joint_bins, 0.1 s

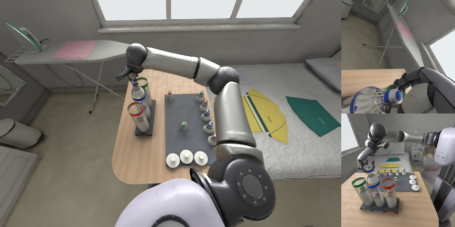R joints 97 32 94 91 70 71 -134, 583 -12 344, 0 0 -100, 96 28 0, 21, tips 13 19 105, 20 53 105, 6 53 106, -9 34 54. Torso joints 835. Base. Head -21 57. Camera 116 -26 734, 50 -19 -84, -36 -93 0

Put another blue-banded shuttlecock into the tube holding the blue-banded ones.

128 128 128 126 128 127 127 20 128 128 128 128 128 128 128 128 128 128 128 128 128 128 128 128 128 128
